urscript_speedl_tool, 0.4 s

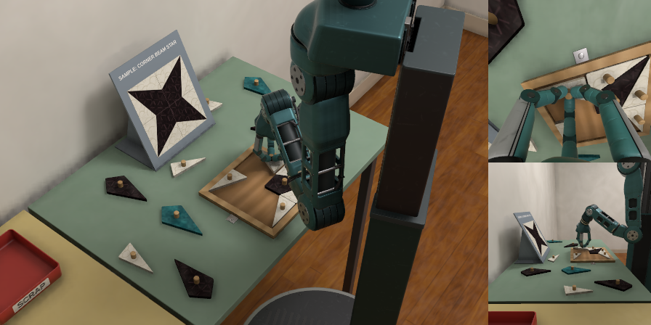R 70 1251 1321, 0 100 0, 7 0 -100, 7, tips 0 -13 151, 9 5 150, -10 6 150. Base. Camera 1290, 0 69 72, 100 0 0

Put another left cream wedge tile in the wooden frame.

speedl(in_tool([0.008, -0.003, 0.022, 0.00, 0.00, 0.00]), a=5)
rq_move(255)
set_thumb([0.000, 0.000, 0.000])
set_index([0.003, 0.000, 0.000])
set_middle([0.000, 0.000, 0.000])
set_base([0.000, 0.000, 0.000])
